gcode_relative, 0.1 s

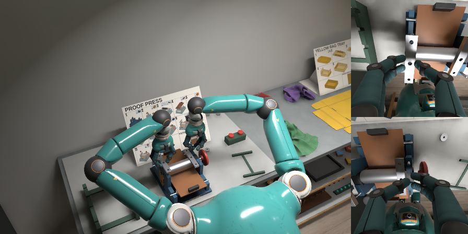R 446 24 178, 0 0 -100, 13 -99 0, 0, tips 0 -7 140, 12 10 144, -12 10 143. L 410 181 177, -1 0 -100, 13 -99 0, 17, tips 0 18 145, 12 -16 146, -12 -16 146. Base. Camera -496 437 1177, 74 -25 -63, -33 -94 0

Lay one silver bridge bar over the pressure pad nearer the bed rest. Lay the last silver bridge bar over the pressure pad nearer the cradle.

T1 G91 G1 X0.0 Y0.0 Z0.0 A0.0 B0.0 C0.0 S7.4
T1 M100 (thumb) 0.0 -12.9 5.5
T1 M100 (index) 0.0 9.4 4.1
T1 M100 (middle) 0.0 9.7 4.1
T2 G91 G1 X0.0 Y0.0 Z0.0 A0.0 B0.0 C0.0 S2.0
